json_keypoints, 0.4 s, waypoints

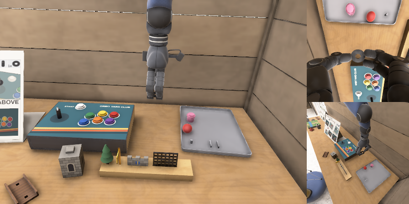R 331 -928 126, 0 -1 -100, -66 75 -1, 30, tips 0 -28 158, 15 24 160, -15 24 160. Base. Camera -149 -472 443, 65 -60 -47, -67 -75 3
{"arm": {"points": [330.5, -927.1, 246.1, 347.5, -946.7, 126.4, 314.6, -909.6, 125.9], "thumb": [0.0, -27.7, 158.5], "index": [15.2, 24.5, 160.0], "middle": [-15.2, 24.4, 159.9]}, "base": [0.0, 0.0, 0.000]}

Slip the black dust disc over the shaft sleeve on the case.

{"arm": {"points": [409.2, -794.9, 246.0, 425.3, -801.4, 126.0, 393.2, -787.7, 126.1], "thumb": [0.0, -23.6, 156.4], "index": [15.2, 21.5, 158.7], "middle": [-15.2, 21.5, 158.6]}}
